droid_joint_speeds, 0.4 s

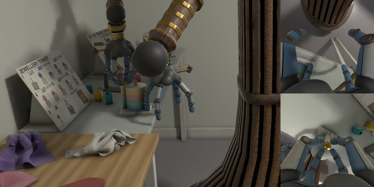R joints 18 93 -117 117 79 -65 -153, 488 32 147, 0 0 -100, -26 -97 0, 37, tips 0 -28 179, 28 0 178, 0 28 179, -28 -1 179. L joints 57 56 -133 138 40 -93 73, 291 110 39, -4 1 -100, -94 35 4, 180, tips 0 100 179, 100 0 179, 0 -99 179, -100 0 179. Torso joints 414. Base. Camera 173 1620 566, 14 -95 -29, -99 -12 -9

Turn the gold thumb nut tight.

[0.01, -0.04, 0.02, -0.01, -0.02, -0.04, 0.33, 0.90, 0.000, 0.027, 0.000, -0.025, 0.000, 0.000, 0.000, -0.028, 0.000, 0.025, 0.002, 0.000, 0.00, 0.00, 0.00, 0.00, 0.00, 0.00, 0.00, 0.08, 0.000, 0.000, 0.000, 0.000, 0.000, 0.000, 0.000, 0.000, 0.000, 0.000, 0.000, 0.000, 0.000, 0.000, 0.000, 0.000]
